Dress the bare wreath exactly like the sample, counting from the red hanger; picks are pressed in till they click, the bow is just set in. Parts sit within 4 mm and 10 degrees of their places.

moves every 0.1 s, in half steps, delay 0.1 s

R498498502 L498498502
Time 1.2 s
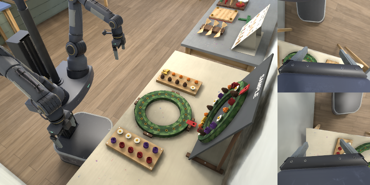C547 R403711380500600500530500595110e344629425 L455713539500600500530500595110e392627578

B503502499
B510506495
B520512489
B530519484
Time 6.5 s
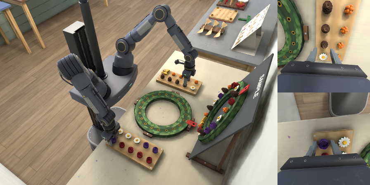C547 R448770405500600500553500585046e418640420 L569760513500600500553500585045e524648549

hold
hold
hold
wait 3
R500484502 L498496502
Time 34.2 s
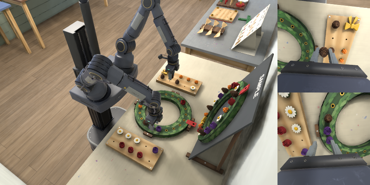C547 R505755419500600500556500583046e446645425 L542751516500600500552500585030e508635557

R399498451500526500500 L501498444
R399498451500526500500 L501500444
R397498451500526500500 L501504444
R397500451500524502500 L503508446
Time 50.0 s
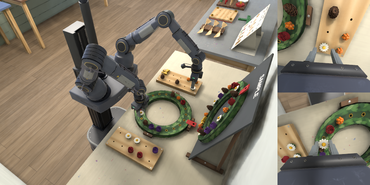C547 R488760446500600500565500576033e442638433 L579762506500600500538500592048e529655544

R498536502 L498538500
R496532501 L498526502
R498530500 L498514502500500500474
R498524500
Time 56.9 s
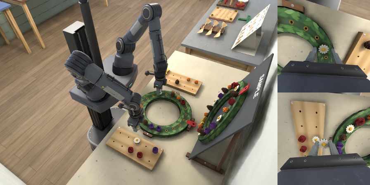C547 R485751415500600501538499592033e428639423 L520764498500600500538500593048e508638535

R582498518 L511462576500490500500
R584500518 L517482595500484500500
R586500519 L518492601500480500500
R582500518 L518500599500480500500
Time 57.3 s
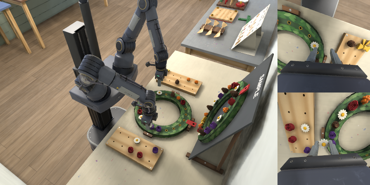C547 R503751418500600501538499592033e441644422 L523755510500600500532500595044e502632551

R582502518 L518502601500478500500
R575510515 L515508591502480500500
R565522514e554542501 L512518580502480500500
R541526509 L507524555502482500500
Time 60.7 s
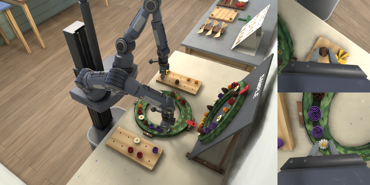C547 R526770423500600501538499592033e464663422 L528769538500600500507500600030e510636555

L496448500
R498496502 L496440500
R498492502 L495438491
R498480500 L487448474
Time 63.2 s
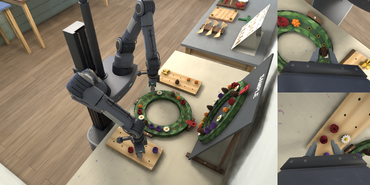C547 R486760382500600501477499597048e427655406 L508757494500600500507500600030e499633536

R501498504 L500498504
L501500504
L501500504
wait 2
R500514504 L498520502
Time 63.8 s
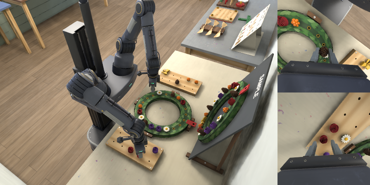C547 R486760382500600501477499597048e428655407 L509757495500600500507500600030e499633537

R500532504 L500540504
R500542502 L500544504
R500538502 L500536502
R498526502 L500530502
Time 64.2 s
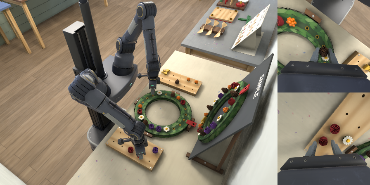C547 R486766382500600501477499597048e429657405 L509764495500600501507499600030e501636531

R498514502498498500472 L500530502
L500526502
R500500502500500500500 L500518502
R500498502 L498510504
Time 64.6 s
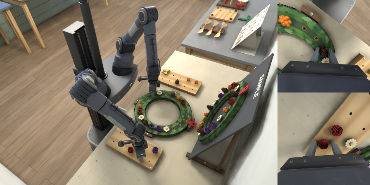C547 R486770382500600500476500597048e431659404 L509770495500600500507499600030e503639525

L498510504
L498512504
hold
hold
R500484504 L498506504
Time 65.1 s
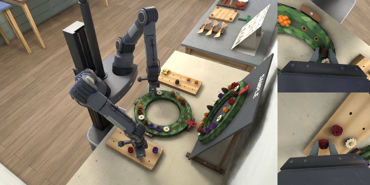C547 R486770382500600501476500597031e431659404 L509770495501600500507500600030e503639524

R500468504 L498502504500500502515
R500442504 L498500504
R503426506 L498498504
R520426521 L498496504
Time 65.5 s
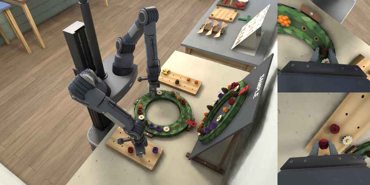C547 R486762382500600500476500597031e429656406 L509770495500600500507500600034e503639525

R542440537e510484515 L500492502
R562464552 L500482502
R573484561 L500470502
R577496566 L501446504
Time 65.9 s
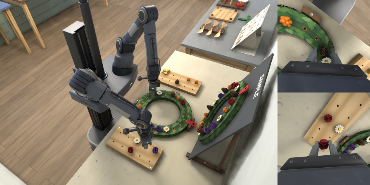C547 R496751390500600500476500597031e430652410 L509768495500600500507500600045e503638526

R577498566 L509428507
R577498566 L535438524500492500500
R577498566 L563462542500484500500
R577500566 L582484552500476500500
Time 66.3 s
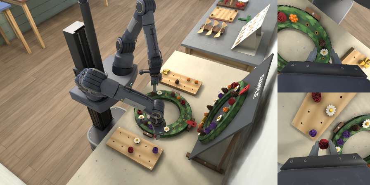C547 R512751403500600500476500597031e442654413 L513756498500600500504500600045e500633539

R577500566 L588494557500470500500
R577498566 L586500557500466500500
R575498564 L586500555502466498500
R575498564 L586498555502466498500
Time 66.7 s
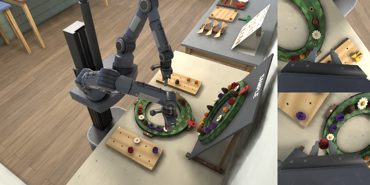C547 R528751416500600500476500597031e456658418 L532755509499600500483500598045e504633547

R575502564 L586500555500466498500
R569510559 L578508552500466500500
R556520549e553544529 L565518542500468500500e535524506
R538526533 L545524530500472500500
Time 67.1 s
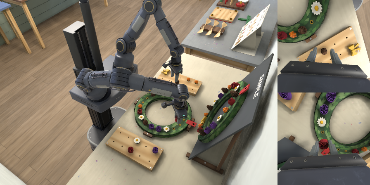C547 R543753428500600500477500597031e469665426 L549756519499600500459500591045e509636551

R518526516 L522524515500478498500
R505514507 L507514505
hold
R498498500
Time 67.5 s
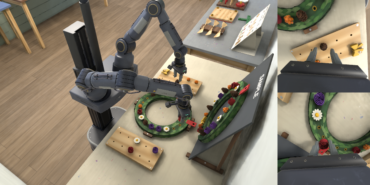C547 R548757432500600500476500597031e474670428 L554760522500600500448500585045e514639550

L496498500500500500500
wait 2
R496498498
L496498498
R496500498
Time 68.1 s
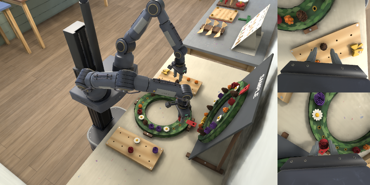C547 R547757432500600500476500597031e474670428 L554760522500600500448500585045e514639550

hold
hold
hold
R498520502 L498518500
R498540502 L498534500
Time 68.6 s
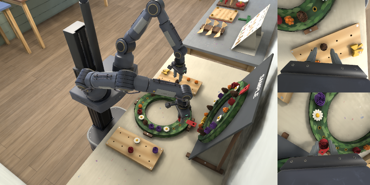C547 R547757431500600500476500597031e474670428 L554760522500600500448500585045e514639550

R496546500 L500542502
R498534500 L500538502
R496530501 L498526500
R498530502 L498514500500500500474
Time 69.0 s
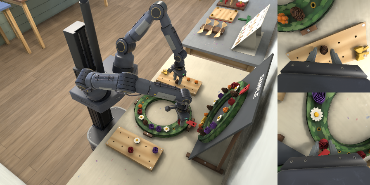C547 R547765431500600500476500597031e476674428 L554768522500600500448499585045e518643547

R498526500
R498520500
R498514500
R496518500 L498500500
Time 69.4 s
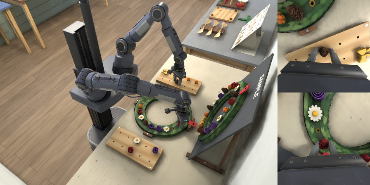C547 R547770431500600500476500597031e477676428 L554770522500600500448499585035e520645546

hold
hold
R496508500 L498488500
R496502500500500502515 L498472500
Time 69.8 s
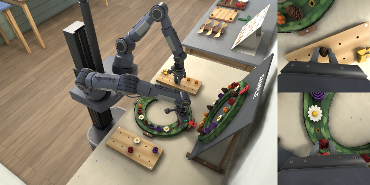C547 R547770431501600500477500597031e477677428 L554770522500600500448499585030e520645546

R496500500 L498448500
R498498500 L498430498
R498494502 L497424477
R498490502 L497434455
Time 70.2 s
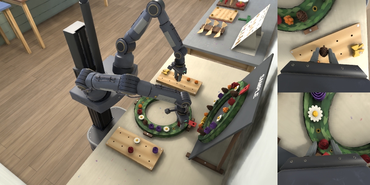C547 R547770431500600500477500597046e477677428 L554759522500600500448500585030e514640549

R498482500 L499456429
R498470500 L500480415
R498448500 L501494409
R493432495 L501498407
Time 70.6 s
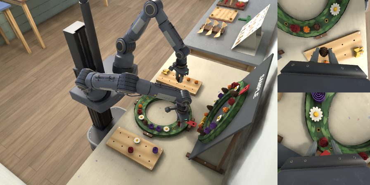C547 R547766431500600500477500597046e476675428 L554751506499600501448499585030e511638545

R473440475500508498500 L499500409
R452460450500518500500 L499500409
R438480432500528500500e449470459 L500498405
R434492429500532500500 L501498407
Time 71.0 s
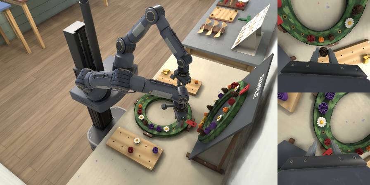C547 R541755424500600500485500599046e470666426 L554751487499600501448499585030e513642533

R432498429500534500500 L501498407
R436498432500534500500 L499500409
R434498429500536500500 L499500407
R432498429500536500500 L501500407e507546442
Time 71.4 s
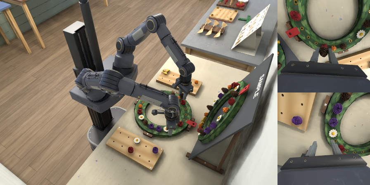C547 R527755410501600500509500600046e459661419 L554751468499600501448499585030e513649521

R436500432500534502500 L503498412e507550446
R436500432500534502500 L501502409e505558442
R441508438500534500500 L500512417
R446516445500534500500 L500522432
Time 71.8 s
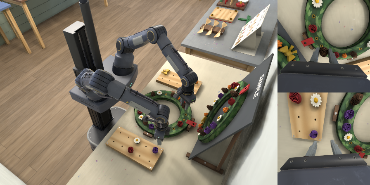C547 R514755395500600500534500594046e449657414 L555752449499600501448499585030e514659509

R464522465500530500500 L499526456
R482522482500524500500 L501526478
R493512495 L501516494
hold
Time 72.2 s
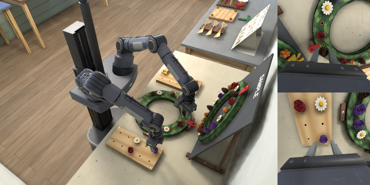C547 R507760388500600500552499586046e445657412 L555757440500600501448499585030e514669501

hold
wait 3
R501498504 L499498506
R501498506 L501498506
L501498506
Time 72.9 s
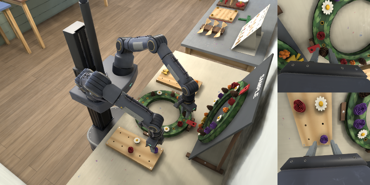C547 R508760388500600500552500586046e446658411 L555757440500600501448499585030e514669501

hold
hold
hold
R500516502 L500520502
R500534502 L500540502
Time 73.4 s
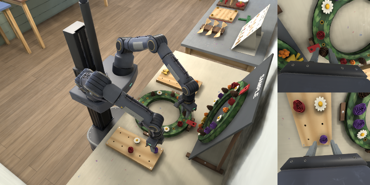C547 R508760389500600500552500586046e446658412 L555757441500600501448499585030e515669501

R500544502 L500546502
R500536502 L500534502
R498526502 L498530504
R498512502500502500474 L498530504
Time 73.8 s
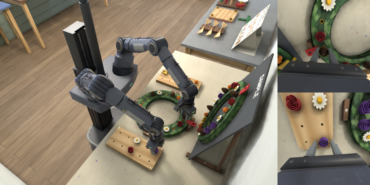C547 R508768389500600500552500586046e448662410 L555765440500600501448499585030e516673499

R500504502 L500526502
L500520502
L500516502
L500518504
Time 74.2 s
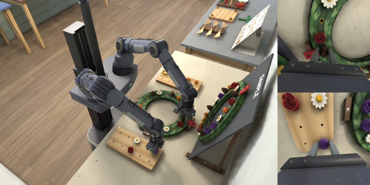C547 R508770389500600501552499585033e449663410 L555770440500600500448500585030e516675498

L500520504500500500500
hold
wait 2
R500498502 L500508504
L500502504500500500515
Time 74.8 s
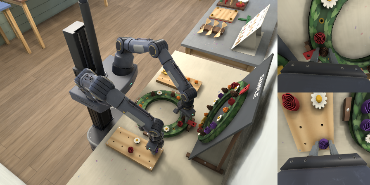C547 R508770389500600501552499585032e449663410 L555770440500600500448500585030e516676498

R498498502 L500500502
R498496502 L500498502
R498482502 L500496502
R498464504 L498492504
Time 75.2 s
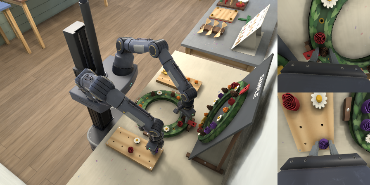C547 R508770388500600501552499585032e449663410 L555770440500600500448500585040e516675498

R499434506 L498478504
R503414512e476464515 L500462504
R510424548e485462524 L503438510
R518448587e500464532 L507424523500500500496
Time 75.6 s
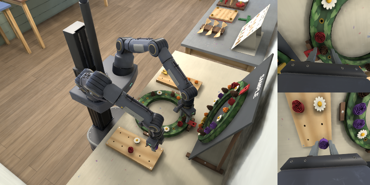C547 R508758389500600500552499585032e445657412 L555766441500600500448500585045e516673499

R523474612 L519440557500506500500
R524490620 L535466591500512500500
R524500618 L541490608500518500500
R526500618 L543496610500522500500
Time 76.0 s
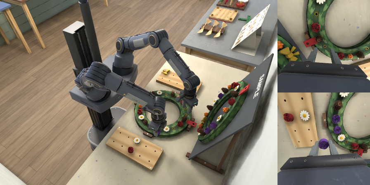C547 R512751409500600500552500585032e447650420 L559755451500600500451500587041e517662508

R524498616 L541498610500524500500
R524498618 L543498610500524500500
R524498620 L543498610502524500500
R524500618 L541500610502524500500
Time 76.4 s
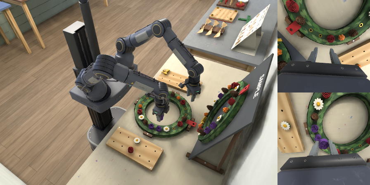C547 R518751434500600500552500585032e454647429 L569755474500600500467500594041e522656523

R524500618 L543498610500524500500
R522500616e540508549 L541498608500522500500
R522498616e540510551 L541498608500522500500
R522498616e540512555 L539500608500524500500
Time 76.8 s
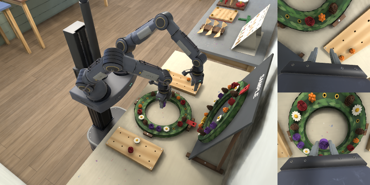C547 R523751458500600500552500585032e462647440 L578755496500600500483500599041e526653537

R524498618e541514561 L538506601500524498500
R522500616 L533514589502524498500
R521508605 L523522559502520500500
R519518595 L512524534500516500500
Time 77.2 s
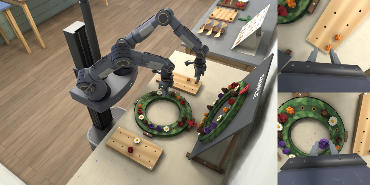C547 R529751482500600500552500585032e470650452 L587756517500600500500500600041e529654549

R510526564 L503518510
R504528533 L498506504
R499518508
hold
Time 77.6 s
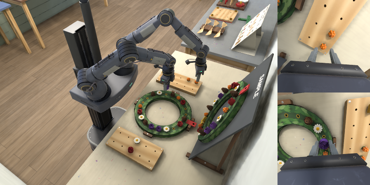C547 R532756497500600500552500585032e476654462 L588760521500600500508500600041e531656551

hold
R498498500
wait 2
R496498498 L496498498
L497498496
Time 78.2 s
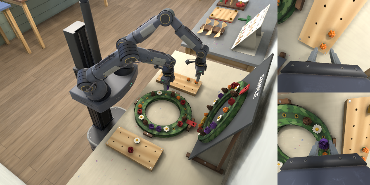C547 R532757497500600500552500585032e477655462 L588760521500600500507500600041e531656551

R496500498 L497498496
R496500498
hold
hold
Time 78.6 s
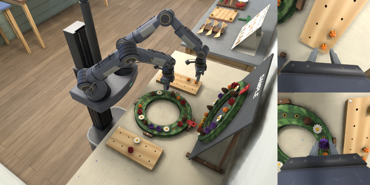C547 R532757496500600500552500585032e476654462 L588760521500600500507500600041e531656551

R498520500 L498514500
R498540500 L498532500
R498544500 L498542500
R498536500 L498538498
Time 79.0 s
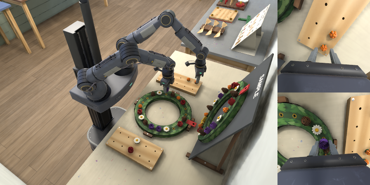C547 R532763497500600500552500585032e478656463 L588765521500600500507500600041e532658550

R496530500 L498524498
R496530498 L496512500500502500474
R498526500 L498504500
R498518500
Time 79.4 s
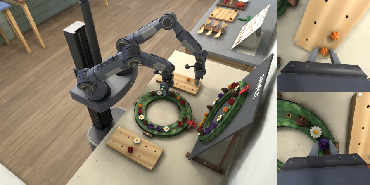C547 R532770496500600500552500585032e481660464 L588770521500600500508500600041e534661549

R498514500 L498498500
R496516500
R496518500
hold
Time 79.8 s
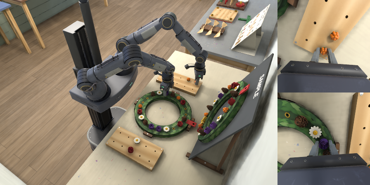C547 R532770496500600500552500585032e481661464 L588770521500600500508500600026e534661549

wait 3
R498508500
R498502500500498500514
R498500500
R498498500 L496498500
R496496500
R496490500 L496496500
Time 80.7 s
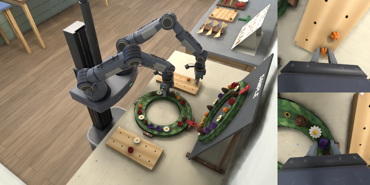C547 R532770496500600500552500586046e481661464 L588770521500600500508500600026e534661549

R496480500 L498484500
R498464500e491486489 L498468500e493488509
R495440493e480474481 L498440500e484476512
R486428480500502500500 L495424495e477468509
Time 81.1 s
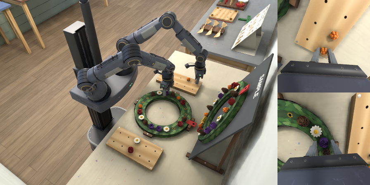C547 R532766496500600500552500586046e480659463 L588767521500600500508500600026e533660550

R470440448500504500500 L482422468e472466495
R454466416500506500500 L465440437e475472477
R446488399500510500500 L454468416e482482464
R442496396500512500500 L449486407
